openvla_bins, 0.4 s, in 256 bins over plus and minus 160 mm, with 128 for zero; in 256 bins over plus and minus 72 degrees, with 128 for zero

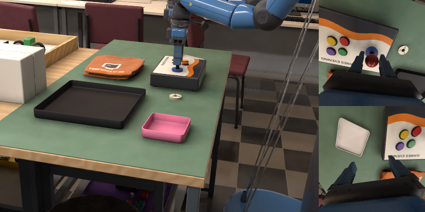R 60 -290 1733, -5 92 38, -5 38 -92, 94. L 69 -171 1522, -5 92 39, -15 38 -91, 44. Base. Camera 528, 5 -92 -39

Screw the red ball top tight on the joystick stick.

128 128 128 128 128 128 255 129 128 128 132 49 95 120 128 128 128
